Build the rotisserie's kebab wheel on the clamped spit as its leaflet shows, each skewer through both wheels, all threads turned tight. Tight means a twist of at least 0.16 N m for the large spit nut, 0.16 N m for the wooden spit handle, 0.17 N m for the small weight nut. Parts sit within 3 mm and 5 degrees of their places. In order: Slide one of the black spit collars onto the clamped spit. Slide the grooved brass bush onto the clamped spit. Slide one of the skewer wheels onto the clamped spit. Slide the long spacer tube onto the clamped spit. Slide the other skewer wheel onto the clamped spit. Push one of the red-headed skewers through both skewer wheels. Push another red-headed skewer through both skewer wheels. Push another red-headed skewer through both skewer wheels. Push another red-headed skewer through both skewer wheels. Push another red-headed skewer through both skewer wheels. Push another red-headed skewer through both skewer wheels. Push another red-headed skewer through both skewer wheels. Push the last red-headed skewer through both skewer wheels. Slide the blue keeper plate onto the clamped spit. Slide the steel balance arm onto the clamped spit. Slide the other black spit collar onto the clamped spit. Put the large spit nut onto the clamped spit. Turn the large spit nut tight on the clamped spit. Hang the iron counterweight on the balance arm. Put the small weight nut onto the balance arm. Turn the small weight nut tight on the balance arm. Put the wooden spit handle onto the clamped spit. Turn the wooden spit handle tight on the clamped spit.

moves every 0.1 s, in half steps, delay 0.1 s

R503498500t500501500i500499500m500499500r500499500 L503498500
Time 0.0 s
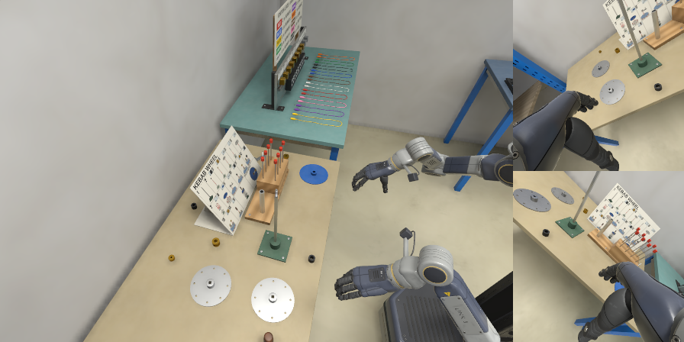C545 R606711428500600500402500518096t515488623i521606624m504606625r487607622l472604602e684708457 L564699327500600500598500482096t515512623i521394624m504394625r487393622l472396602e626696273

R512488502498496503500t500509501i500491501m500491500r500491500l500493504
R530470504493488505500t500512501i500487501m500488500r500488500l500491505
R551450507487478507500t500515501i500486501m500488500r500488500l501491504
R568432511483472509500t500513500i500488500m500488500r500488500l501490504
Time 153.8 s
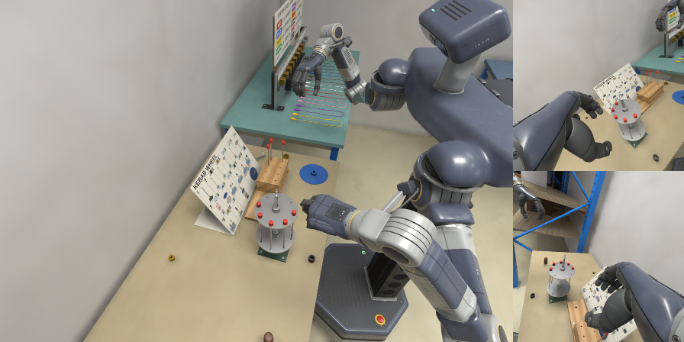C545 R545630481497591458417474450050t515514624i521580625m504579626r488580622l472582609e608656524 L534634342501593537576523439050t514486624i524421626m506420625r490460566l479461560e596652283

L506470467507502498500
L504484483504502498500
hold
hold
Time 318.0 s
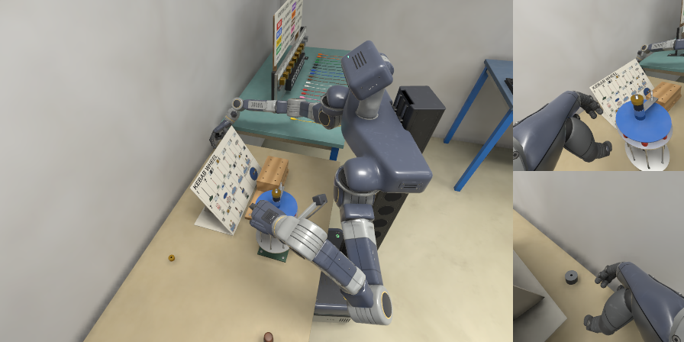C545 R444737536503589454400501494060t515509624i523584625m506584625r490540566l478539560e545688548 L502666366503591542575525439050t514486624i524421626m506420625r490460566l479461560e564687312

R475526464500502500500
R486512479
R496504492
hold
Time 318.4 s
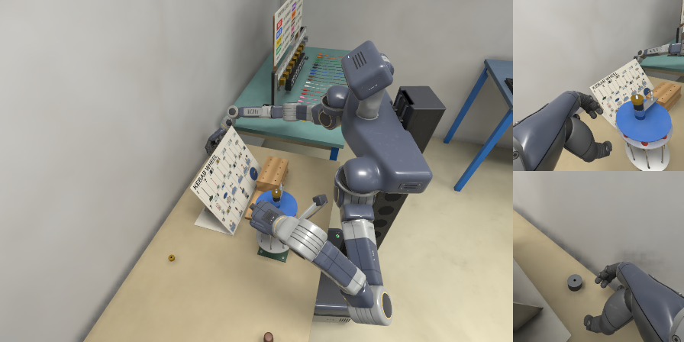C545 R439742530503589454400501495060t515509624i523584625m506584625r490540566l478539560e540691544 L502666366503591542575525439050t514486624i524421626m506420625r490460566l479461560e564687312

hold
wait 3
R501496498
hold
hold
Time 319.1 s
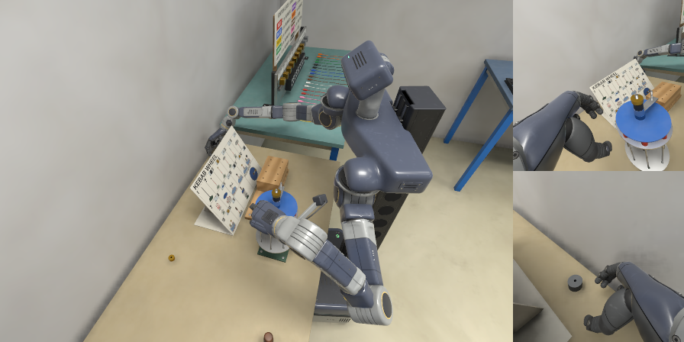C545 R439742530503589454400501495060t515509624i523584625m506584625r490540566l478539560e540691544 L502666366503591542575525439050t514486624i524421626m506420625r490460566l479461560e564687312

R499500502499498502500
R489512504496494502500
R479524504492490501500
R476526486493490499500
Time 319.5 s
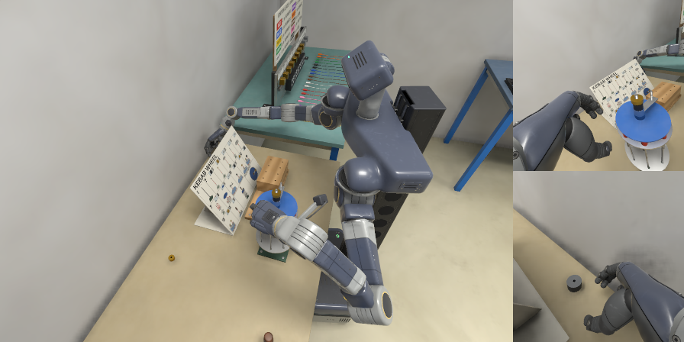C545 R437744530504588453400500492060t515509624i523584625m506584625r490540566l478539560e537691542 L502666366503591542575525439050t514486624i524421626m506420625r490460566l479461560e564687312

R480520464497494500500
R483514453
R485510452
R486512453e488504486
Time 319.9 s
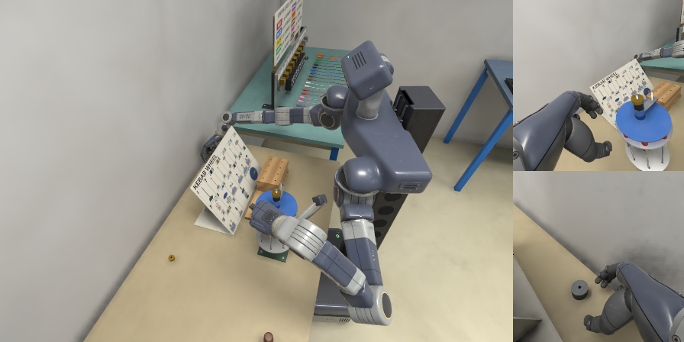C545 R432749523506587450401500488060t515509624i523584625m506584625r490540566l478539560e529692536 L502666366503591542575525439050t514486624i524421626m506420625r490460566l479461560e564687312

R491516457e492504488
R495518465
R499516476
R503508487
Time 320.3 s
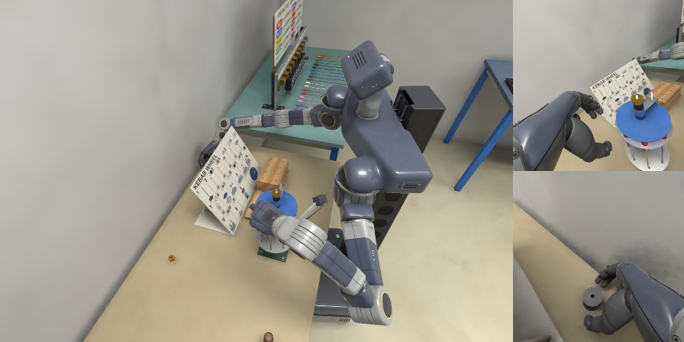C545 R430753514506587451401500488060t515509624i523584625m506584625r490540566l478539560e528694533 L502666366503591542575525439050t514486624i524421626m506420625r490460566l479461560e564687312

hold
R502500501
hold
hold
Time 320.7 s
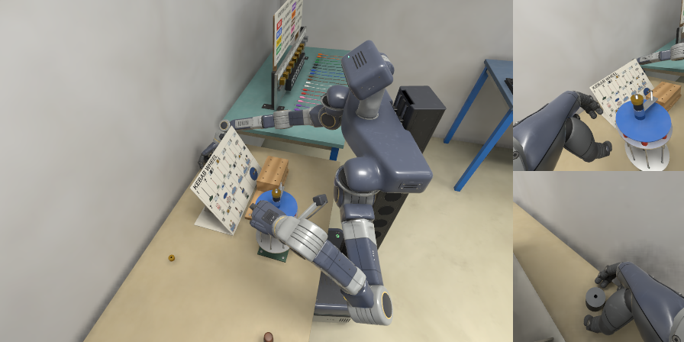C545 R430753513506587451401500488060t515509624i523584625m506584625r490540566l478539560e528694532 L502666366503591542575525439050t514486624i524421626m506420625r490460566l479461560e564687312

Rt500505500i500496500m500496500
Rt500506500i500495500m500495500
Rt500506500i500495500m500495500
Rt500505500i500495500m500495500
Ri500495500m500495500
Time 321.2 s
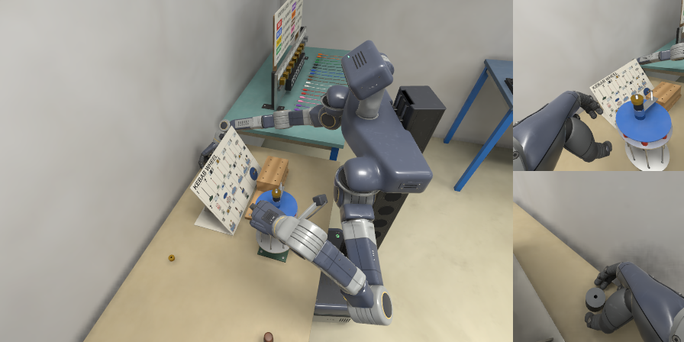C545 R430753513506587451401500488050t515515624i523580625m506580625r490540566l478539560e528694532 L502666366503591542575525439050t514486624i524421626m506420625r490460566l479461560e564687312

Rt500503500i500495500m500495500
Rt500503500i500495500m500495500
Rt500503500i500495500m500495500
Rt500504500i500495500m500495500
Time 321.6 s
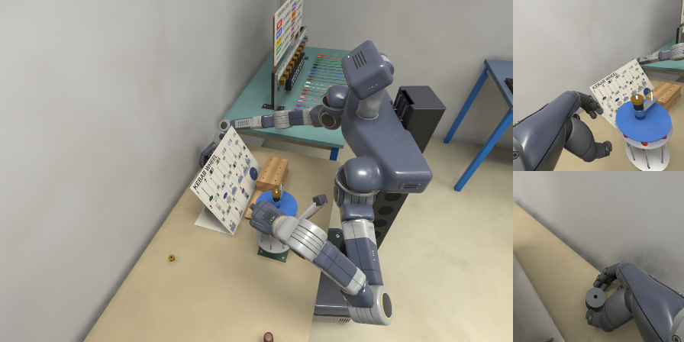C545 R430753513506587451401500488040t515518624i523574625m506573625r490540566l478539560e528694532 L502666366503591542575525439050t514486624i524421626m506420625r490460566l479461560e564687312

Ri500495500m500495500
Rt500504500i501500500m500499500
Rt500502500i500499500m500498499
Rt501508499i500496499m500496498r500500498l501500498
Rt501514497i499492498m500493497r500500497
Rt501515497m500492498l501500497
Rt501515497i499492498m500492498r500500497
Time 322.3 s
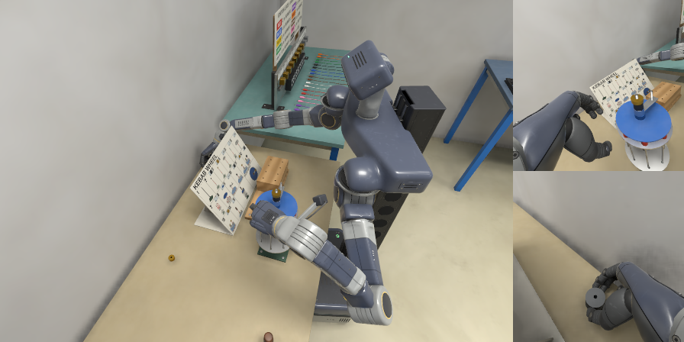C545 R430753513506587451401500488031t515522624i524569625m506569625r490540564l479539558e528694532 L502666366503591542575525439050t514486624i524421626m506420625r490460566l479461560e564687312

Rr500500497l501500497e499514489
Re499520482
Rr500500497l500500498e498518483
R503496502l500500498
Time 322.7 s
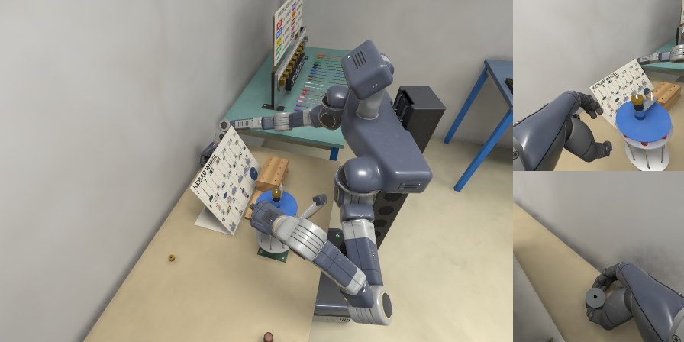C545 R430753513506587451401500488031t515522624i524569625m507568625r491540560l479539555e528697530 L502666366503591542575525439050t514486624i524421626m506420625r490460566l479461560e564687312

R506488512r499500497l500500498
R509482527
R517480547r500501498l500501498
R525478561
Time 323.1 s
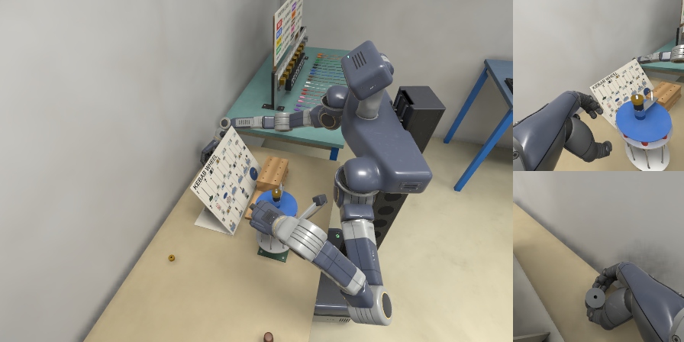C545 R432751519506587451401500488031t515522624i524569625m507568625r490540557l479540552e529696532 L502666366503591542575525439050t514486624i524421626m506420625r490460566l479461560e564687312

R533470567
R542458566t502515497r499502499l500501499
R548442561
R554430554
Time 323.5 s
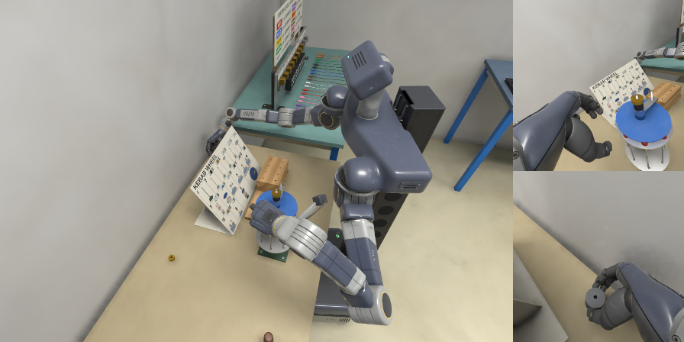C545 R439744532505587451401499488031t515522624i524569625m507568625r490542556l478541551e534695537 L502666366503591542575525439050t514486624i524421626m506420625r490460566l479461560e564687312

R563420537500498500500
R567412515498496499500
R572408493498494499500
R574404477500494500500
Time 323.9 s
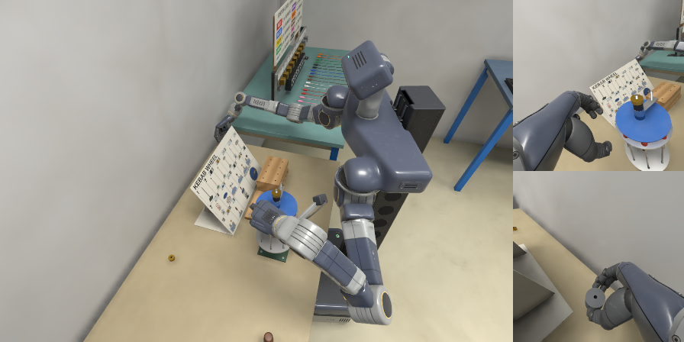C545 R454724538506587451401499486031t515522624i524569625m507568625r490542556l478541551e549695547 L502666366503591542575525439050t514486624i524421626m506420625r490460566l479461560e564687312

R575404470498494499500e553490524
R573404469498492499500e545482523
R573406469498492499500e538482520
R572406471498492499500e533482516
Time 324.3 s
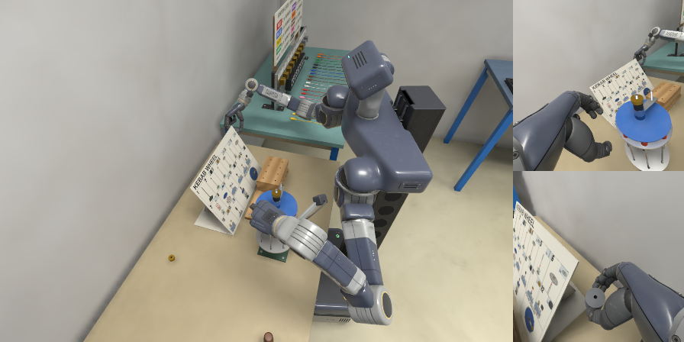C545 R469706532508587452402499482031t515522624i524569625m507568625r490542556l478541551e559693550 L502666366503591542575525439050t514486624i524421626m506420625r490460566l479461560e564687312

R572404471498492499500e534466522
R575404467498492499500e535460523
R574406459497492500500e529466518
R568412447497492500500e517470514
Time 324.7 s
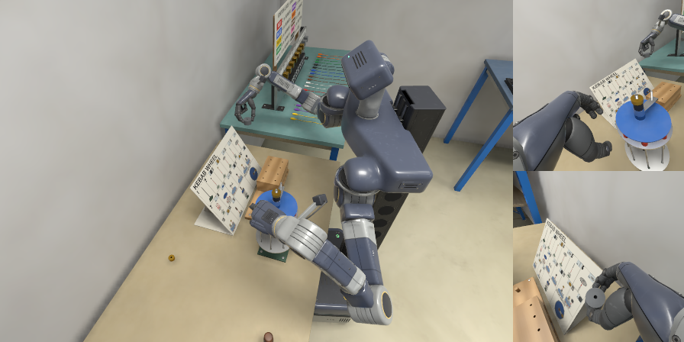C545 R485685526511587452403500478031t515522624i524569625m507568625r490542556l478541551e567687555 L502666366503591542575525439050t514486624i524421626m506420625r490460566l479461560e564687312

R560424428498492499500e507472511
R554438410498492499500e498474509
R544454397498492499500e488478506
R533470388498492499500t503516496r500501500l500501500e476480504
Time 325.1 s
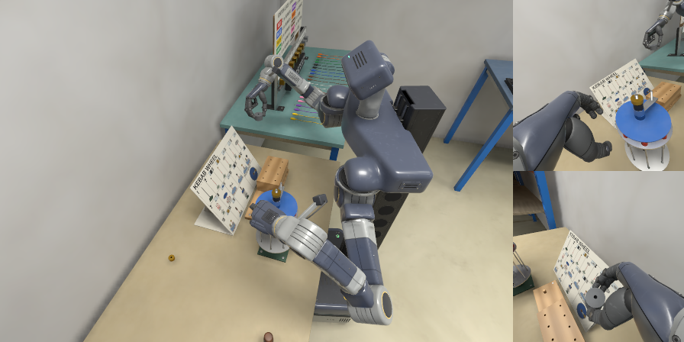C545 R498670506514587453404500472031t515522624i524569625m507568625r490542556l478541551e569680558 L502666366503591542575525439050t514486624i524421626m506420625r490460566l479461560e564687312

R522484382498492499500e465480503
R518494378497494500500e453478498
R513496378497494500500e438476494
R513496378498494499500e429462492
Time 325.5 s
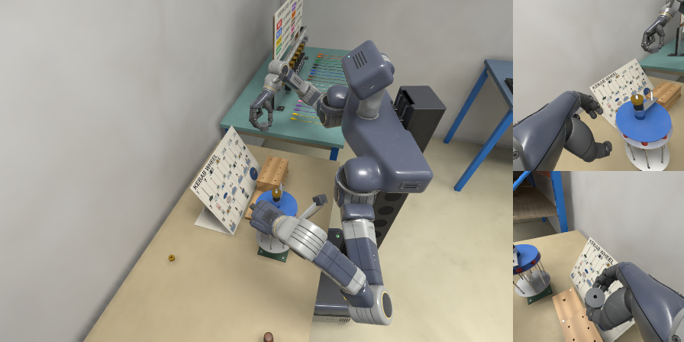C545 R502668483516587453405500467031t516523624i524569625m507568625r490543556l478542551e562676558 L502666366503591542575525439050t514486624i524421626m506420625r490460566l479461560e564687312

R515498379500494500500e422454486
R515498379499494502500e415448475
R512496379497494500500e411442467
R514496380497494500500t501515497
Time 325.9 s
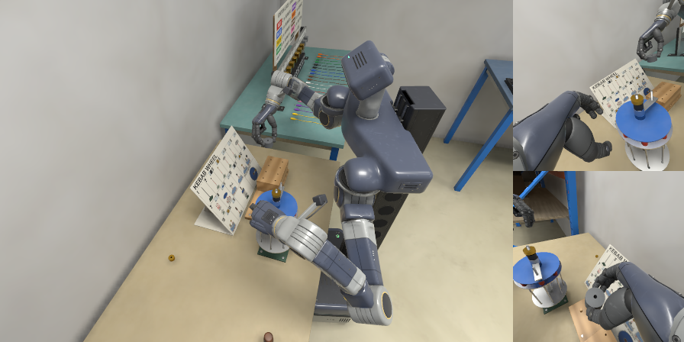C545 R505668456519587454407500463031t516523624i524569625m507568625r490543556l478542551e545666555 L502666366503591542575525439050t514486624i524421626m506420625r490460566l479461560e564687312

R514498380499494502500
R514498383499494502500
R511496396e425446424
R509496415499498502500e438466427
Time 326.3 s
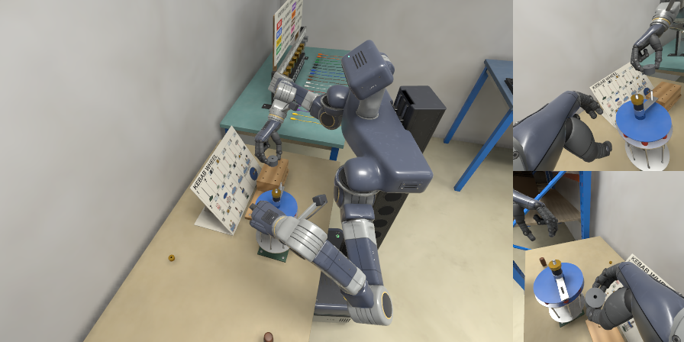C545 R508668430521587455409501458031t516523624i524569625m507568625r490543556l478542551e524652541 L502666366503591542575525439050t514486624i524421626m506420625r490460566l479461560e564687312

R506496438499496502500
R503496461
R502498484t500516496
hold
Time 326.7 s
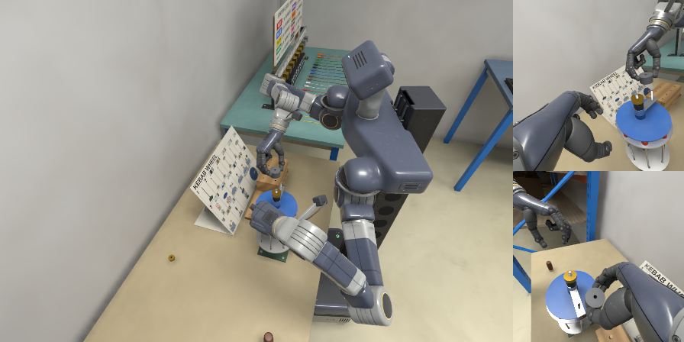C545 R509668417522587455410500457031t516523624i524569625m507568625r490543556l478542551e514646528 L502666366503591542575525439050t514486624i524421626m506420625r490460566l479461560e564687312

hold
hold
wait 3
R502498504
hold
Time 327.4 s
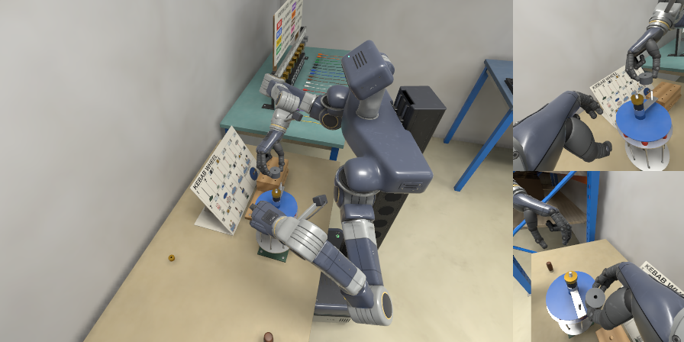C545 R509668417521587455410500457031t515523624i524569625m507568625r490543556l478542551e513646528 L502666366503591542575525439050t514486624i524421626m506420625r490460566l479461560e564687312

hold
R506498499
R516502487
R526504474504500501500
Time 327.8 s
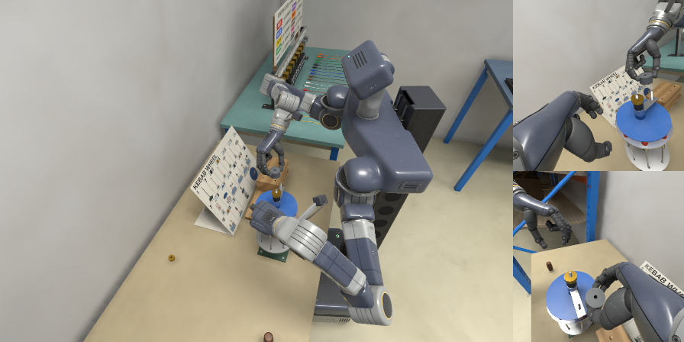C545 R509668417521587455410500457031t515523624i524569625m507568625r490543556l478542551e513646527 L502666366503591542575525439050t514486624i524421626m506420625r490460566l479461560e564687312

R527504473
R520504478504500501500
R513508490502500501500
R507514498
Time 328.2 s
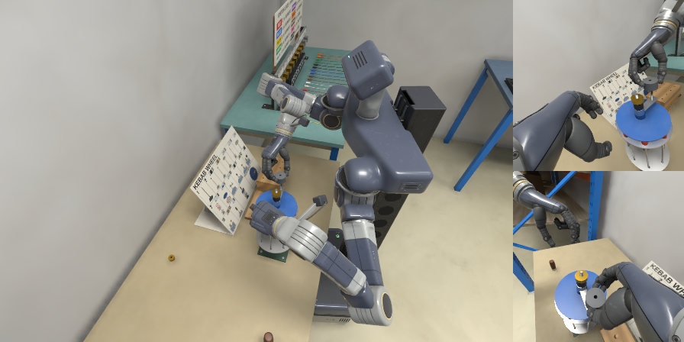C545 R513669412521588458410501457031t515523624i524569625m507568625r490543556l478542551e510642521 L502666366503591542575525439050t514486624i524421626m506420625r490460566l479461560e564687312

R503518502
R503520502e502504504
R503524502t503516496
R502524501
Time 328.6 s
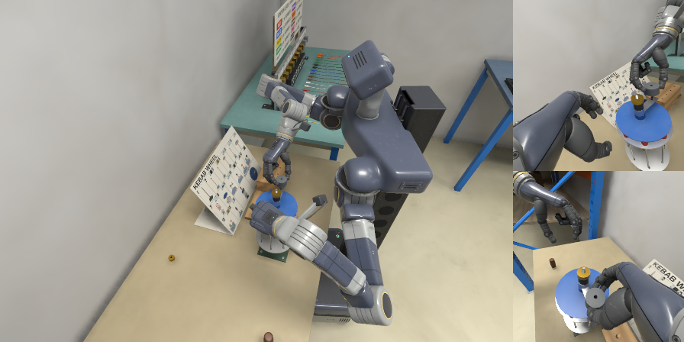C545 R514674411521588457410501457031t515523624i524569625m507568625r490543556l478542551e510643521 L502666366503591542575525439050t514486624i524421626m506420625r490460566l479461560e564687312

R503524502
R503520502
R503514502
R502508501
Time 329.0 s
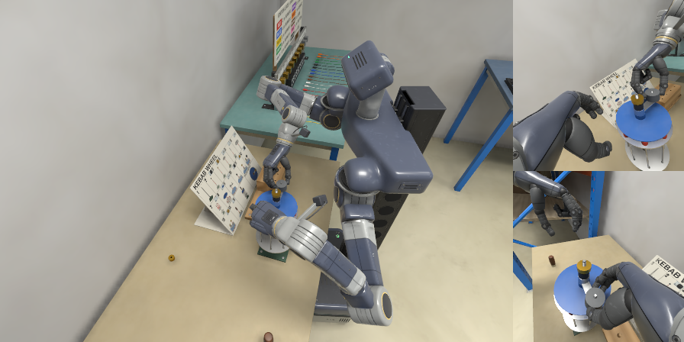C545 R514679411521588457410501457031t516523624i524569625m507568625r490543556l478542551e510646521 L502666366503591542575525439050t514486624i524421626m506420625r490460566l479461560e564687312

hold
hold
hold
R503500502t500508498i499496499m500496499
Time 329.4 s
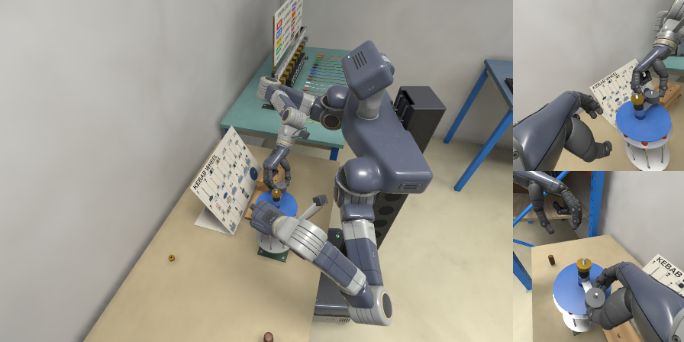C545 R514680411521588457410500457031t516523624i524569625m507568625r490543556l478542551e509646521 L502666366503591542575525439050t514486624i524421626m506420625r490460566l479461560e564687312

R503498502t500499500i500499500m500499500
Rt500499500i500502500m500502500
Rt500498500i500503500m500503500
Rt501497500i500504500m500504500
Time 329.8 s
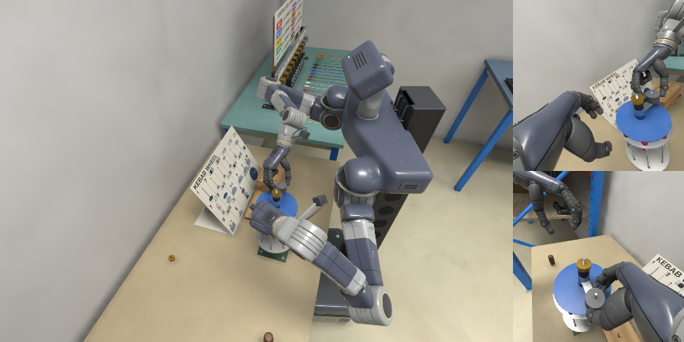C545 R514680411521588457410500457035t516520624i524570625m507570626r490543556l478542551e509646521 L502666366503591542575525439050t514486624i524421626m506420625r490460566l479461560e564687312

Rt500493500i500508500m500509500r500499502l500499501
Rt500491500i500510500m500511500r500500504l501498505
Rr500499503l500499503
Rt499497500r500498506l501498505
